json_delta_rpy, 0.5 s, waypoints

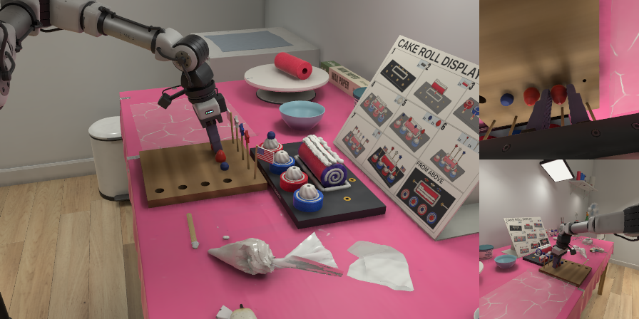R 673 180 804, 21 0 -98, 2 100 0, 24. Base. Camera 455 -801 1280, 24 86 -46, 96 -28 -1

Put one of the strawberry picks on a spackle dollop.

{"arm": {"position": {"x": 19.3, "y": -19.7, "z": 98.3}, "grip": 0.18}, "base": {"forward": 0.0, "left": -0.1, "turn_left": 0.0}}
